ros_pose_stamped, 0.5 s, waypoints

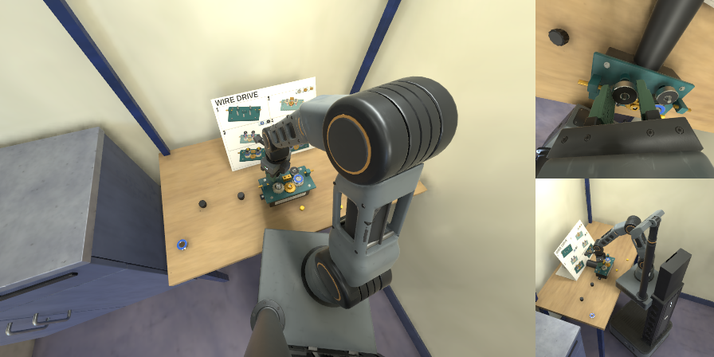R 375 175 128, 0 0 -100, 81 -59 0, 36. Base. Head 5 60. Camera 7 172 716, 50 4 -86, 8 -100 0
pose: {position: {x: 0.3750, y: 0.1746, z: 0.1284}, orientation: {x: -0.892, y: -0.451, z: 0.000, w: 0.002}}
gripper: {position: 0.0361}
base: {forward: 0.0000, left: 0.0000, turn_left: 0.000}
head: {pan: 0.080, tilt: 1.041}

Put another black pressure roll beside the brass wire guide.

pose: {position: {x: 0.3753, y: 0.1738, z: 0.1165}, orientation: {x: -0.892, y: -0.451, z: 0.001, w: 0.002}}
gripper: {position: 0.0278}
base: {forward: 0.0001, left: 0.0000, turn_left: 0.000}
